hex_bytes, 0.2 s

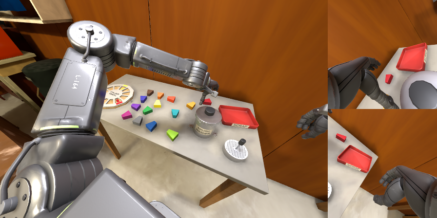R 447 288 210, 0 100 0, 53 0 85, 32, tips 13 17 104, 18 61 105, 3 62 105, -10 62 102, -23 64 92. L 211 306 421, 18 97 18, -73 25 -63, 81, tips 13 20 98, 17 -97 100, 3 -97 101, -10 -97 98, -24 -91 83. Base. Camera 466, 0 68 74, 100 0 0

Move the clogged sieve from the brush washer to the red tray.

8008008008008008009918008008008008008008008008008008008008008008008E28D17B970F8CCBD50008007DA81880084C81480084480780085D80E80384E832800800800
